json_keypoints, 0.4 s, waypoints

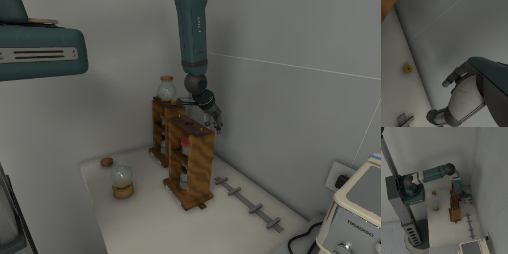R 575 -77 184, -1 -27 -96, 97 22 -7, 35, tips 15 13 124, 15 81 126, 6 44 74. Base. Camera -14 -530 540, 64 65 -41, 72 -69 4
{"arm": {"points": [576.5, -44.2, 299.7, 548.9, -82.8, 186.1, 602.0, -70.8, 182.3], "thumb": [15.1, 12.5, 123.8], "index": [15.0, 80.8, 125.6], "middle": [6.1, 43.5, 74.5]}, "base": [0.0, 0.0, 0.000]}

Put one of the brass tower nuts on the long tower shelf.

{"arm": {"points": [636.9, 39.4, 164.5, 626.5, -20.3, 57.4, 673.1, 7.9, 51.2], "thumb": [15.1, 12.6, 124.8], "index": [15.1, 81.1, 125.6], "middle": [6.1, 43.6, 74.2]}}
